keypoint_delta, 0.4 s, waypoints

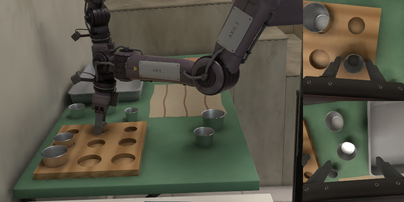R -196 424 1389, 0 100 0, 7 0 100, 110. L -202 519 1171, -22 98 1, 6 0 100, 63. Base. Camera 556, -3 36 93, 100 8 0

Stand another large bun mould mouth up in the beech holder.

R500500500500500500500500500 L500497501500501495501501504 B500500500
